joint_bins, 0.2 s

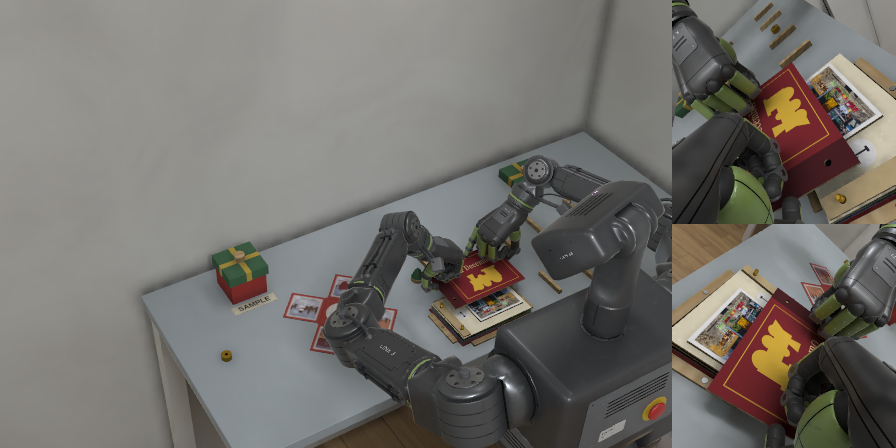R joints 63 44 -63 70 106 -78 -73, 522 -232 839, -1 1 -100, -2 100 1, 3, tips 17 19 108, 19 31 83, 6 43 75, -10 40 66, -28 98 106. L joints 69 6 -72 62 89 -63 -43, 522 -94 839, 1 -2 -100, -1 100 -2, 0, tips 17 -22 108, 19 -31 83, 6 -43 74, -10 -40 66, -22 -40 59. Torso joints 380. Base. Camera -649 836 2250, 66 -38 -64, -50 -87 0

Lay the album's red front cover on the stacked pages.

129 127 127 128 128 126 132 1 128 128 128 128 128 128 128 128 128 128 128 128 128 128 128 128 128 128 128 129 126 131 0 128 128 128 128 128 128 128 128 128 128 128 128 128 128 128 128 128 128 128
